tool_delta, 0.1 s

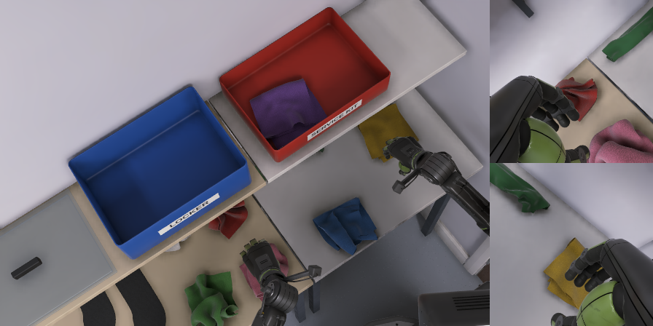R 247 1825 713, -4 100 6, -53 -7 84, 42, tips 15 18 125, 21 76 125, 4 75 125, -12 76 122, -28 77 109. L -118 1774 438, -9 98 17, 41 19 -89, 31, tips 15 -24 124, 21 -70 125, 4 -70 125, -12 -70 122, -28 -73 109. Base. Camera 1932, -9 92 37, 100 10 0

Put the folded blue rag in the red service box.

R500500500500500500499t500500500i500500500m500500500r500500500l500500500 L523505508498502515516t500508500i500492500m500492500r500492500l500492500 B500500500
